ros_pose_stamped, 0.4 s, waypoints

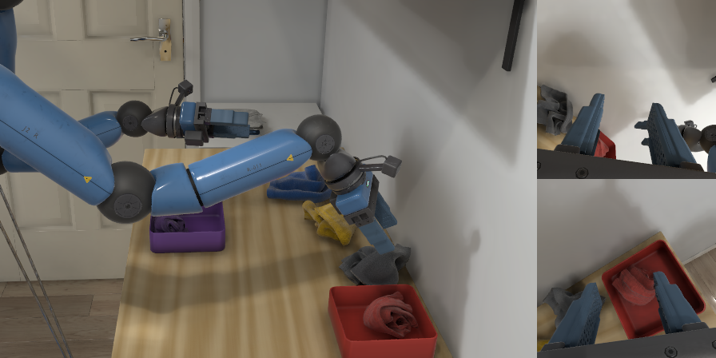R 775 -137 1005, 59 -2 -81, -31 -93 -21, 58. L 542 147 1100, 98 -18 0, -12 -69 71, 48. Base. Camera 441 -1132 1590, 11 90 -43, 99 -11 3
right_pose: {position: {x: 0.7750, y: -0.1371, z: 1.0052}, orientation: {x: -0.933, y: 0.183, z: -0.306, w: 0.051}}
right_gripper: {position: 0.0580}
left_pose: {position: {x: 0.5421, y: 0.1466, z: 1.1004}, orientation: {x: 0.675, y: 0.213, z: 0.625, w: 0.328}}
left_gripper: {position: 0.0483}
base: {forward: 0.0000, left: 0.0000, turn_left: 0.000}

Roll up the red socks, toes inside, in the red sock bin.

right_pose: {position: {x: 0.7762, y: -0.1371, z: 0.9068}, orientation: {x: -0.933, y: 0.183, z: -0.305, w: 0.051}}
left_pose: {position: {x: 0.5430, y: 0.1466, z: 1.0021}, orientation: {x: 0.675, y: 0.214, z: 0.625, w: 0.328}}
left_gripper: {position: 0.0477}
base: {forward: 0.0000, left: -0.0001, turn_left: 0.000}
